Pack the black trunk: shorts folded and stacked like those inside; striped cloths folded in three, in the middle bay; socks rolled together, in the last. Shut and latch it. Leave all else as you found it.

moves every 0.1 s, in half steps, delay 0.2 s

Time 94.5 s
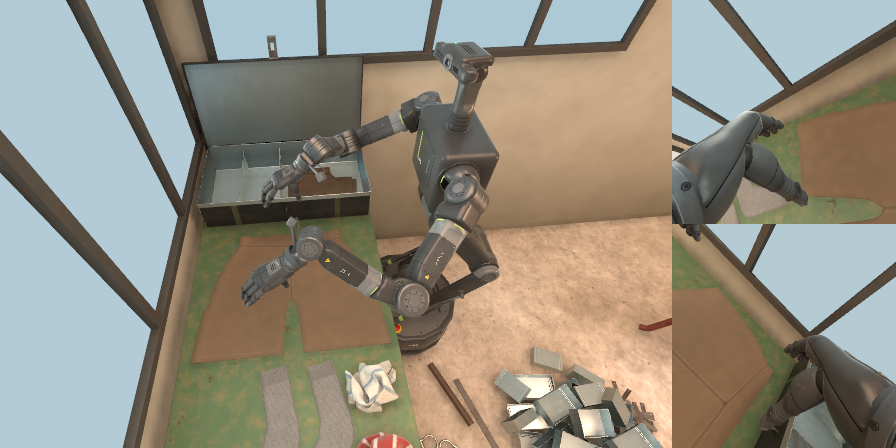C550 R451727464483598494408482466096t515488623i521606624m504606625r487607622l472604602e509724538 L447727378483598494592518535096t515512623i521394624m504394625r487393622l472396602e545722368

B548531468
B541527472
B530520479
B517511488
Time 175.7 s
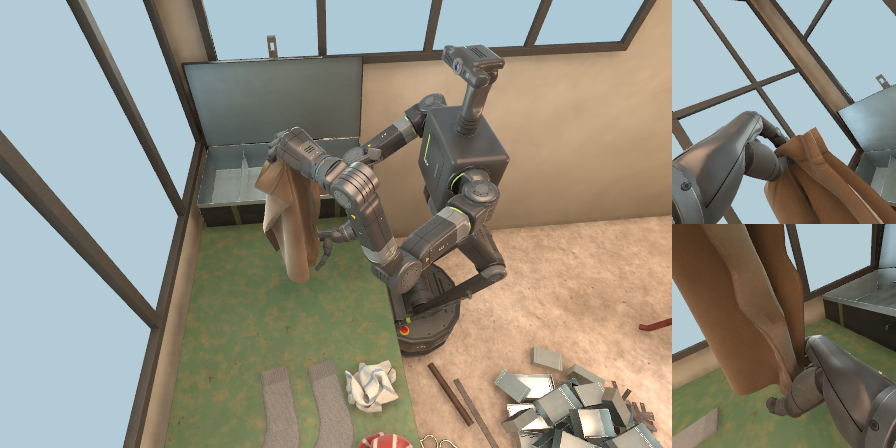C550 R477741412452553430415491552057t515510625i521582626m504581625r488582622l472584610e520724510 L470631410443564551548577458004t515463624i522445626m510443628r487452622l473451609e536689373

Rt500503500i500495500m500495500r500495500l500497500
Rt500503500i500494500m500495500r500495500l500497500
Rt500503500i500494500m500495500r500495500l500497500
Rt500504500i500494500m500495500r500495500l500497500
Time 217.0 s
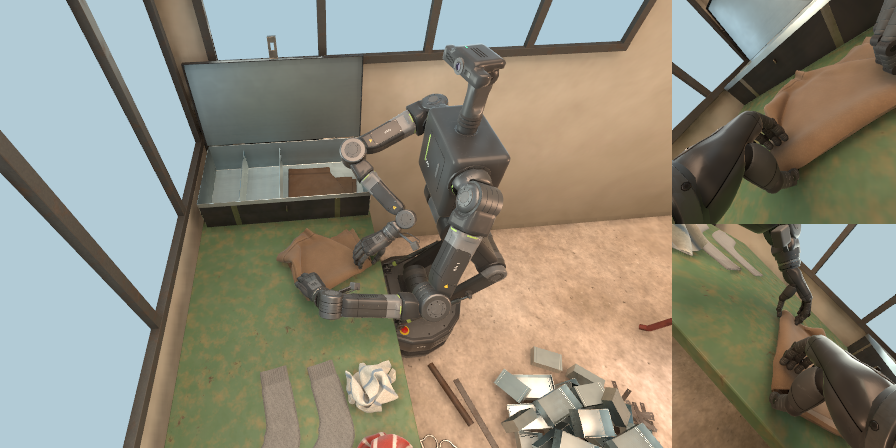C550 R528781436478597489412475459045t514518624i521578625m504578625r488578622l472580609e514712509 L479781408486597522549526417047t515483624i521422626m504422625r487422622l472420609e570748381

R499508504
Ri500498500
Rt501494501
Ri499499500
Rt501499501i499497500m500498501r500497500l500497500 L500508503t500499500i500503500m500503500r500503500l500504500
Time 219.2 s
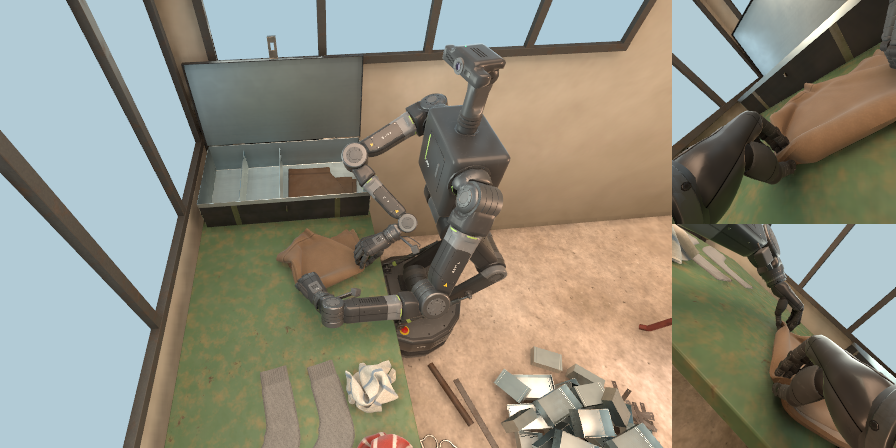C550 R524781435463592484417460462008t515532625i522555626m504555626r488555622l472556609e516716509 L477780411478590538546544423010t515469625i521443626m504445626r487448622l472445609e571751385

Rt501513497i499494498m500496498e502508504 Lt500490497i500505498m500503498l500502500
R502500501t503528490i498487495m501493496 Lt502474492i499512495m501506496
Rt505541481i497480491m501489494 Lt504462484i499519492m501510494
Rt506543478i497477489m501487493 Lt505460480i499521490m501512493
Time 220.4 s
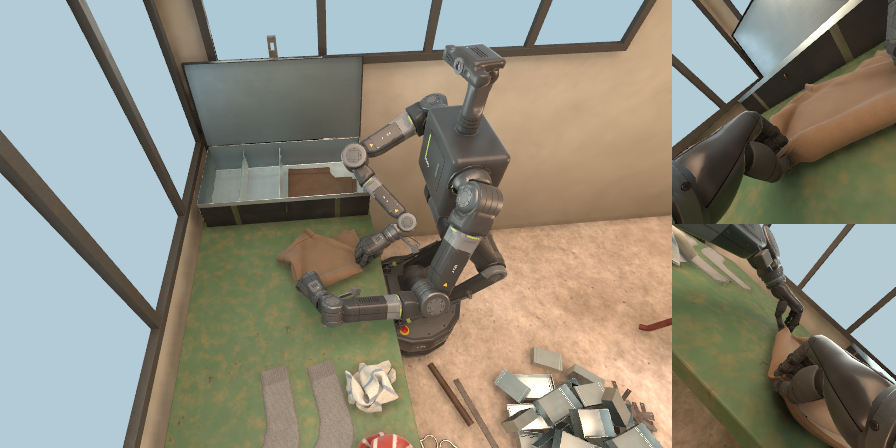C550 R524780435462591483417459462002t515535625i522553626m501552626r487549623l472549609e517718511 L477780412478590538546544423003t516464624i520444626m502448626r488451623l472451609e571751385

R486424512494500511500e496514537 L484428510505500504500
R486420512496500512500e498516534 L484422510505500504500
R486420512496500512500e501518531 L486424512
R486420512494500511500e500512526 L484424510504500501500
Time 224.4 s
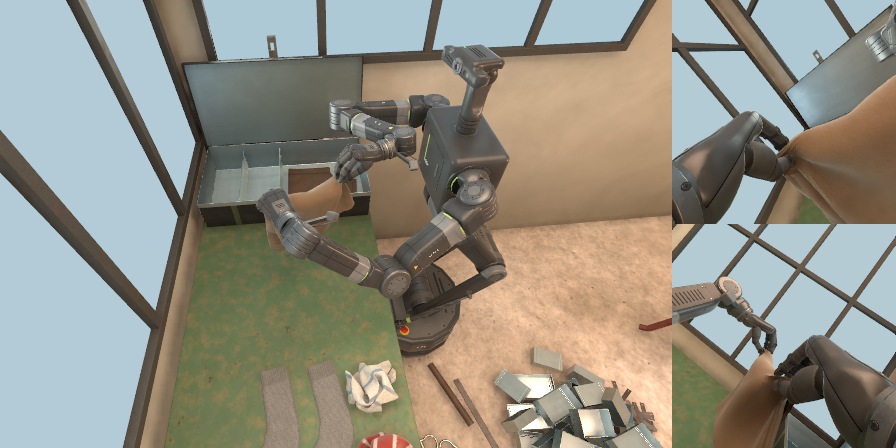C550 R503684446433567469439426472002t516536625i522553627m503552627r487549623l472549609e505686531 L456688423467577555539564434003t518464624i521445626m509447627r488451623l472451609e536718384

hold
hold
hold
hold
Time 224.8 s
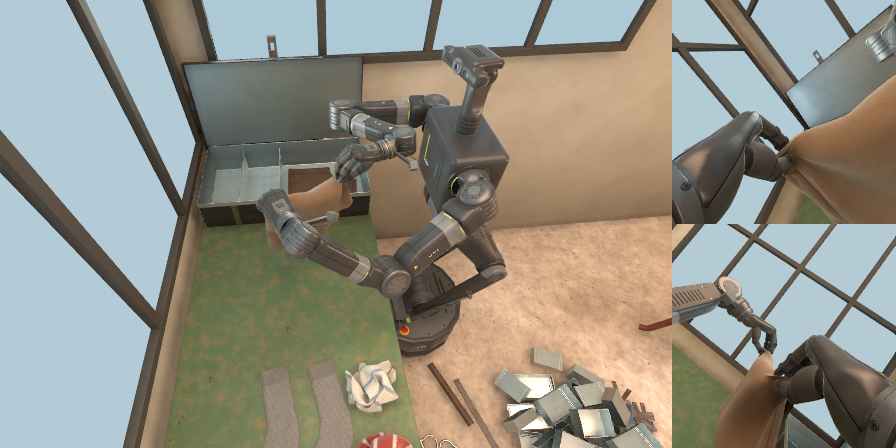C550 R503684446433567469439426472002t516536625i522553627m503552627r487549623l472549609e505686531 L456688423467577555539564434003t518464624i521445626m509447627r488451623l472451609e536718384

B499499498
B498497488
B496493474
B493488458
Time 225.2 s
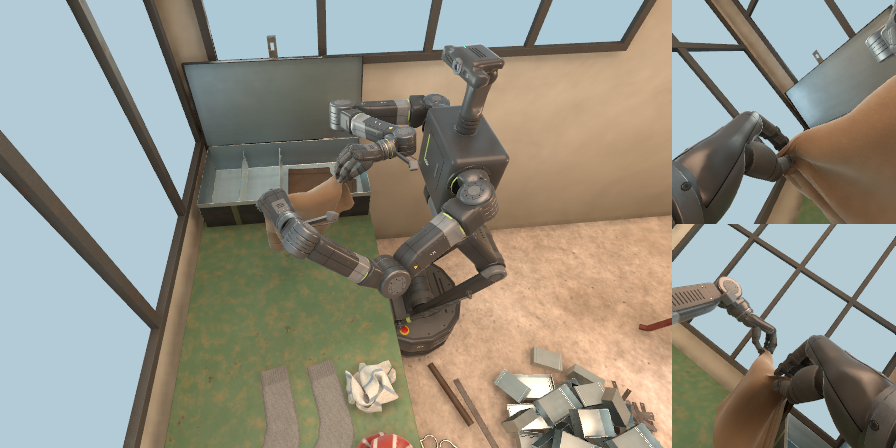C550 R503684447433567469439426472002t516536625i522553627m503552627r487549623l472549609e505686531 L456689424468577555539564434003t518464624i521445626m509447627r488451623l472451609e536718384

B490484445
B488482435
B488481428
B487480425
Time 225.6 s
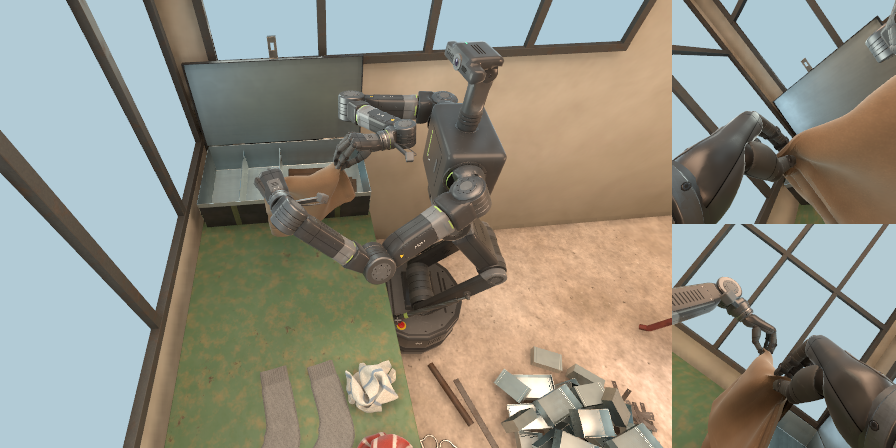C550 R502684465429567478436426480002t516536625i522553627m503552627r487549623l472549609e514686546 L452689448475577559530564429003t518464624i521445626m509447627r488451623l472451609e528718396

B487480426
B488481431
B489483438
B491486451
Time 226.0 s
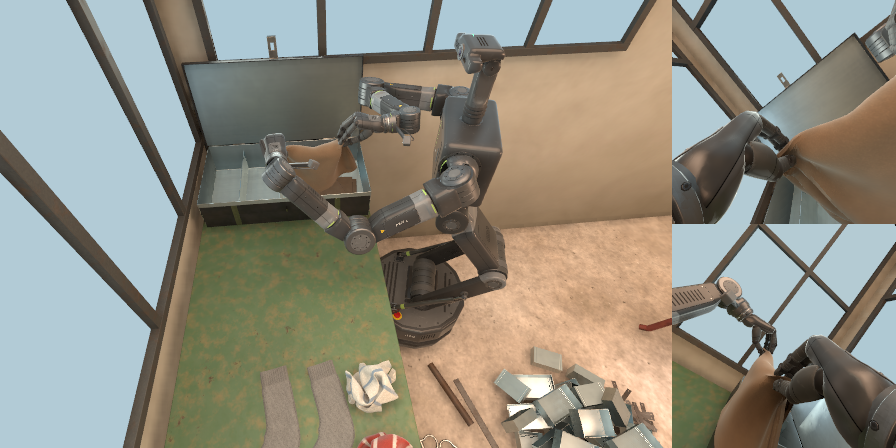C550 R506684493426567493433426494002t515536625i522553627m503552627r487549623l472549609e533686569 L453688487488577563514564425003t519464624i521445626m509447627r488451623l472451609e516718421

B494490466
B497495482
Lr500502499
hold
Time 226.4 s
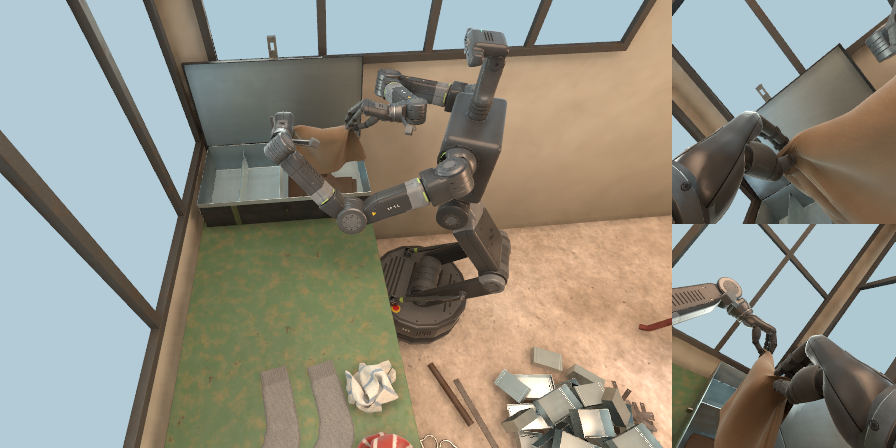C550 R511684511426567503433426503002t515536625i522553627m503552627r487549623l472549609e550686584 L459688512496577564504564423003t519464624i521445626m509447627r488451623l472451609e511718439

hold
hold
hold
hold
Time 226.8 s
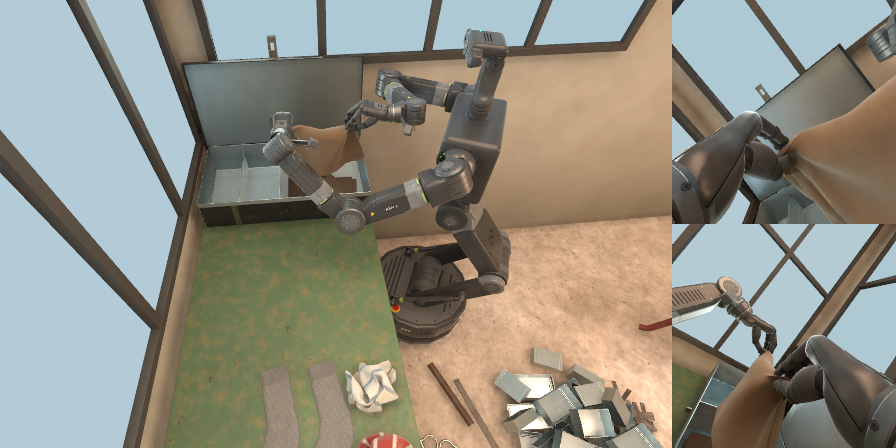C550 R510684510426567503433426503002t515536625i522553627m503552627r487549623l472549609e551686585 L458689511496577564504564423003t519464624i521445626m509447627r487451622l472451609e511718441

hold
hold
hold
hold
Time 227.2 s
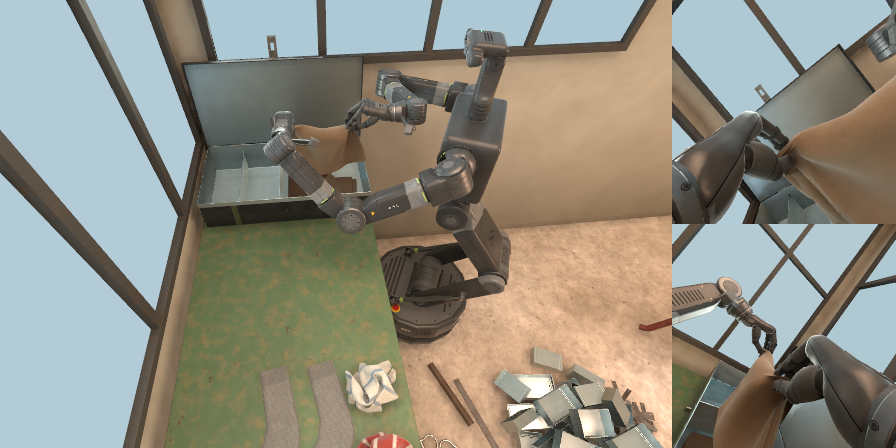C550 R511684511426567503433426503002t515536625i522553627m503552627r487549623l472549609e551686585 L458688512496577564504564423003t519464624i521445626m509447627r487451622l472451609e511718441

hold
hold
hold
hold
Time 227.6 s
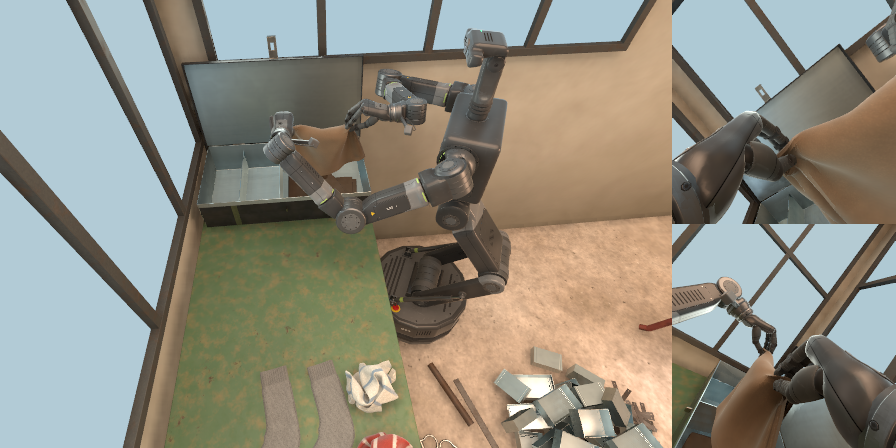C550 R511684510426567503433426503002t515536625i522553627m503552627r487549623l472549609e551686585 L458688512496577564504564423003t519464624i521445626m509447627r487451622l472451609e511718441

hold
hold
hold
hold
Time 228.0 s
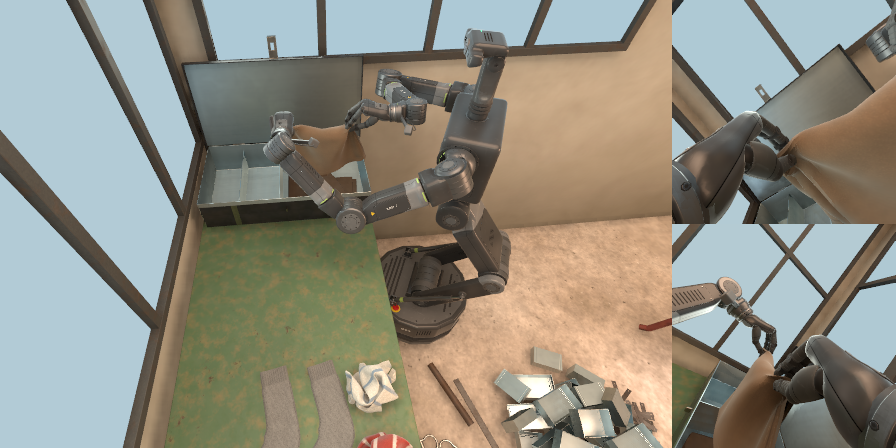C550 R511684510426567503433426503002t515536625i522553627m503552627r487549623l472549609e551686585 L458688512496577564504564423003t519464624i521445626m509447627r487451622l472451609e511718441

hold
hold
Re497536490
Re495574481
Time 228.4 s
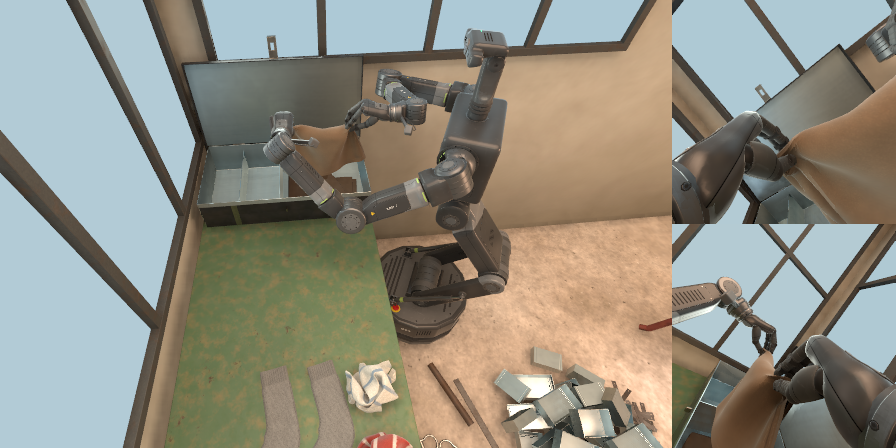C550 R511684510426567503433426503002t515536625i522553627m503552627r487549623l472549609e551686585 L458688512496577564504564423003t519464624i521445626m509447627r487451622l472451609e511718441

Re498596468
Re501598460
Re506594454
Re510592449
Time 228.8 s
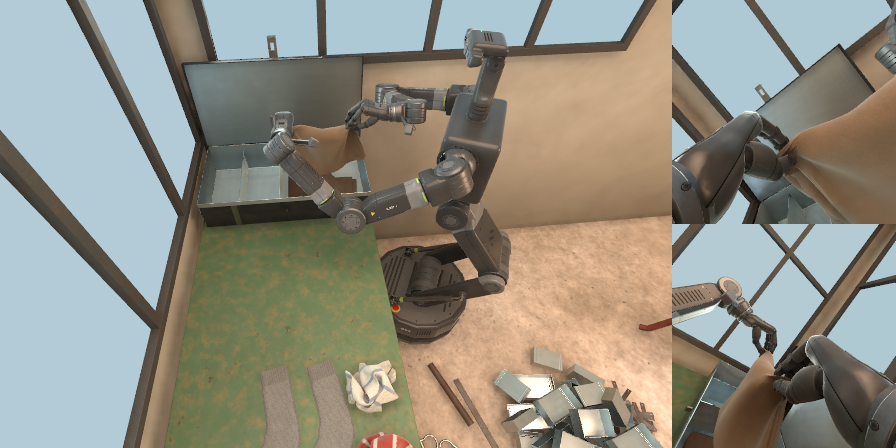C550 R511684510426567503433426502002t515536625i522553627m503552627r487549623l472549609e551698581 L458688512496577564504564423003t519464624i521445626m509447627r487451622l472451609e511718440

Re516588444
Re521584438
Re526578432
Re530574427
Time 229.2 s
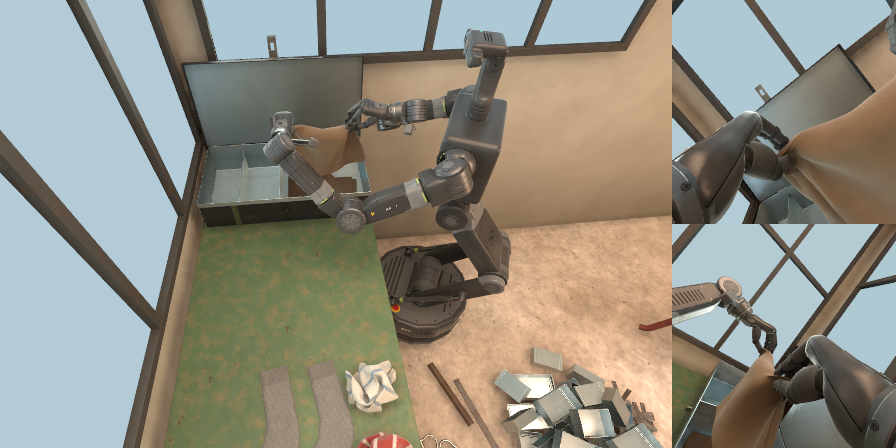C550 R511684510426567503433426502002t515536625i522553627m503552627r487549623l472549609e552716571 L458688512496577564504564423003t519464624i521445626m509447627r487451622l472451609e511718441

Re534568422
Re527548440
R503498502
hold
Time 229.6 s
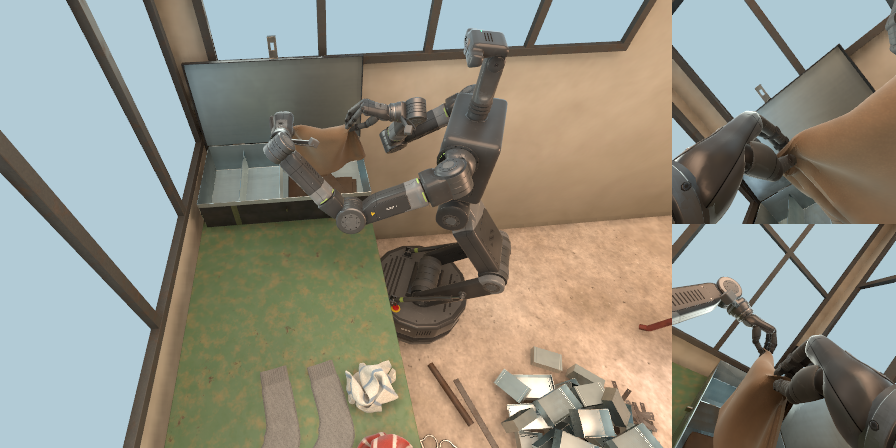C550 R511684510426567503433426502002t515536625i522553627m503552627r487549623l472549609e558732556 L458689512496577564504564423003t519464624i521445626m509447627r487451622l472451609e511718441

hold
hold
hold
hold
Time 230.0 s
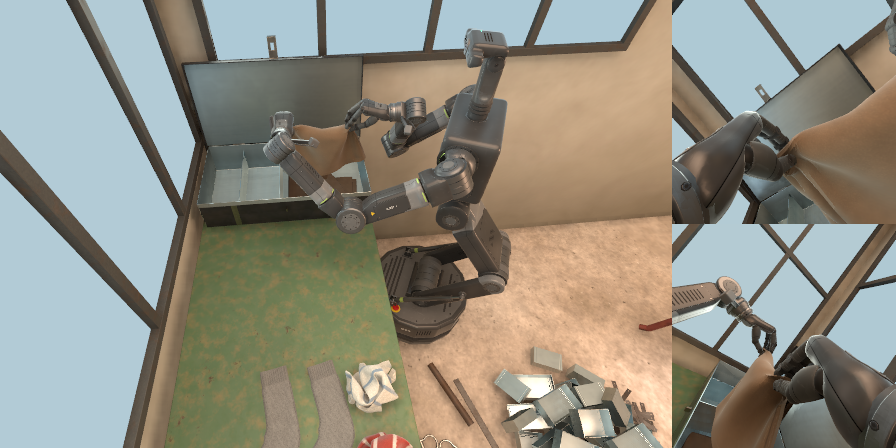C550 R511684511426567503433426503002t515536625i522553627m503552627r487549623l472549609e560734553 L458689512496577564504564423003t519464624i521445626m509447627r487451622l472451609e511718441

hold
hold
hold
hold
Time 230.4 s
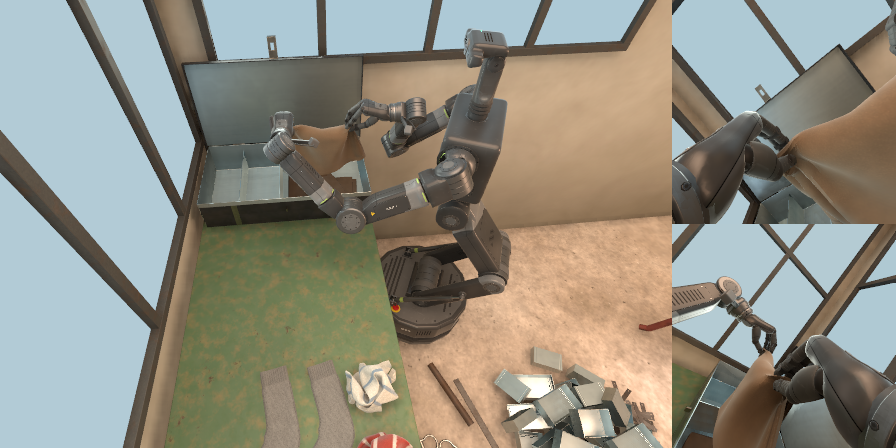C550 R511684510426567503433426503002t515536625i522553627m503552627r487549623l472549609e560734553 L458688512496577564504564423003t519464624i521445626m509447627r487451622l472451609e511718441

hold
hold
hold
hold
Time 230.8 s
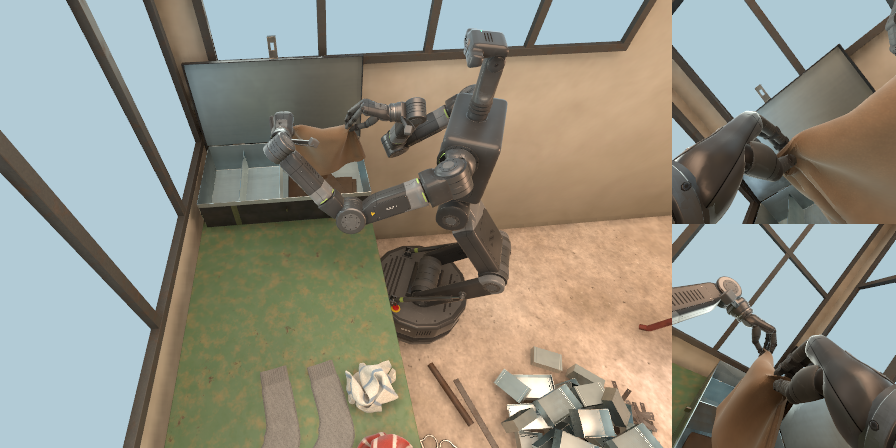C550 R511684511426567503433426503002t515536625i522553627m503552627r487549623l472549609e560734553 L458688512496577564504564423003t519464624i521445626m509447627r487451622l472451609e511718441

hold
hold
hold
hold
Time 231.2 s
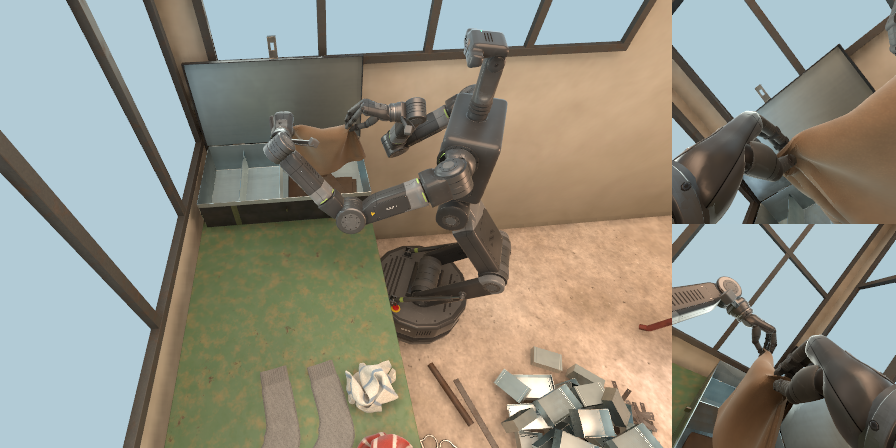C550 R511684511426567503433426503002t515536625i522553627m503552627r487549623l472549609e560734553 L458688512496577564504564423003t519464624i521445626m509447627r487451622l472451609e511718441

R500498516500502500500e495492522 L500496516
R498498534503502500500e491482549 L497498533
R494498556503504500500e489474578 L494498556
R492498568504504498500e492468593 L490498571
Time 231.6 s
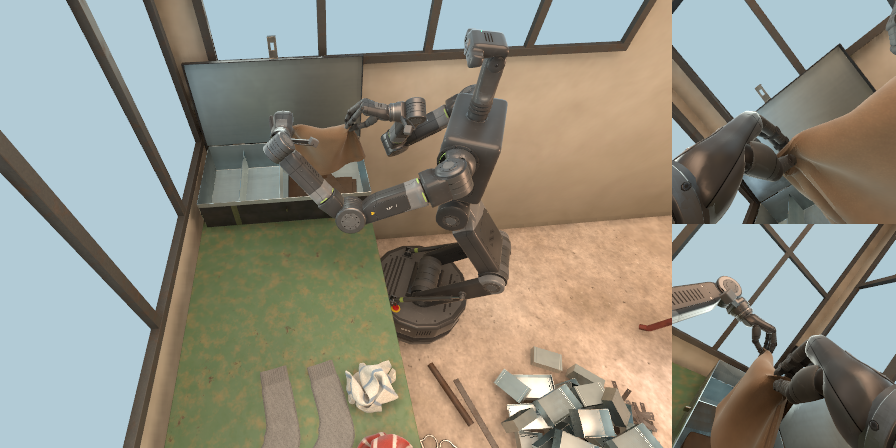C550 R510684512426567504433426503002t515536625i522553627m503552627r487549623l472549609e560734554 L458688513496577564504564423003t519464624i521445626m509447627r487451622l472451609e511717441

R491498572504506498500e501470592 L489498575503498500500
R492496571504506498500e511484573 L488496570
R492498565504506498500e518498555 L490498564
R493498563506506499500e520496559 L491498562502500501500
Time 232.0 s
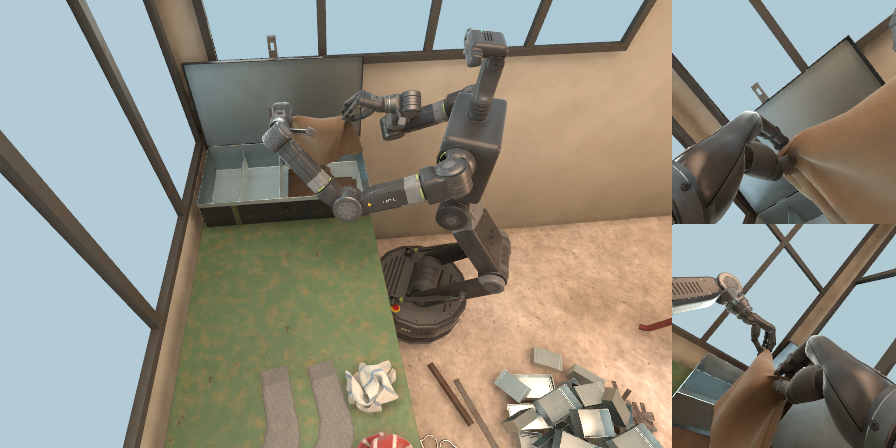C550 R508684526427568508432426503002t515536625i522553627m503552627r487549623l472549609e559728572 L455689527496576565505565424003t519464624i521445626m509447627r487451622l472451609e510715450

R493500561e522496559 L493500561
R493500561503506500500e523498551 L493500561502498501500
R494500559504506498500e524502544 L494500559502498501500
R494502556506506499500 L494500556
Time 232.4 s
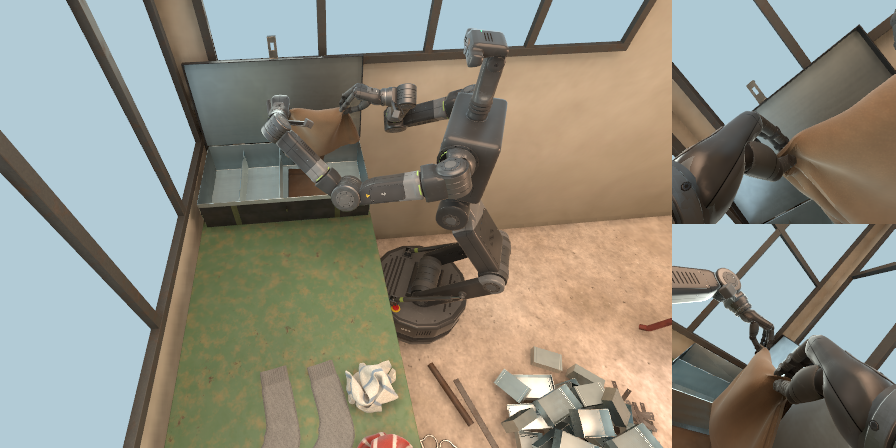C550 R506684539428568512432427503002t515536625i522553627m503552627r487549623l472549609e563727584 L453689540496576565505565424003t519464624i521445626m509447627r487451622l472451609e509711458

R495502555506506499500 L495502552
R495504552504506498500 L494502549502498501500
R495502547504506498500 L495504547
R497506546505506497500 L495506547503498500500
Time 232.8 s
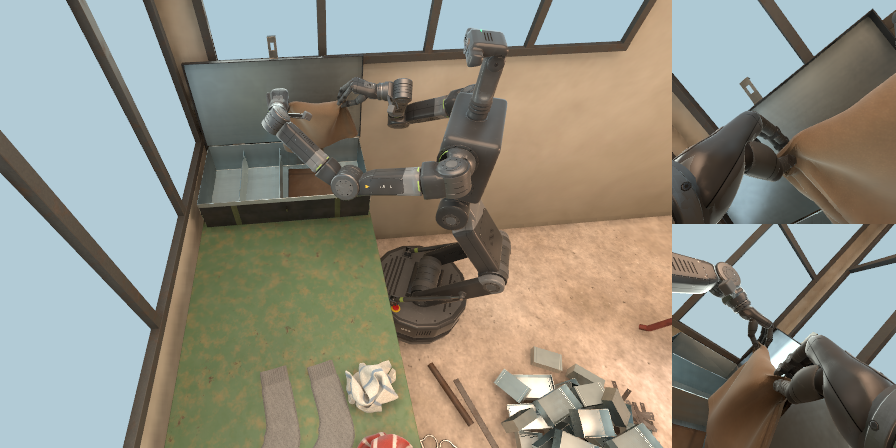C550 R504685551429568518431427503002t515536625i522553627m503552627r487548623l472549609e568728592 L451690551496575566505566425003t519464624i521445626m509447627r487451622l472451609e509707466

R497516546505506497500 L497516546503500500500
R494530546507506495500 L495530545
R494544543507506495500 L496542543
R496552537506506492500 L497552539
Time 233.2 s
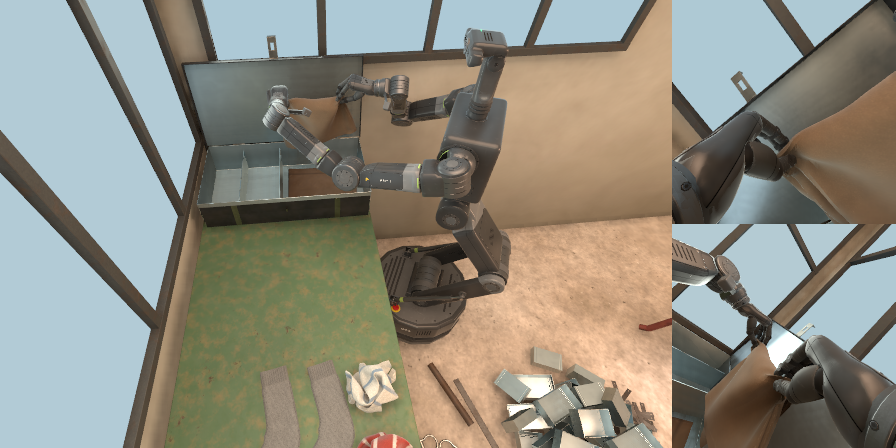C550 R503688561432569523430429504002t515536625i522553627m503552627r487548623l472549609e573729598 L449694561496575566506567426003t519464624i521445626m509447627r487451622l472451609e510704474

R499558527505504491500 L499558527
R499558517503504492500 L500558516499500502500
R499556507503502492500 L501554506496500502500
R500556503502502491500e528518507 L500554503494498501500
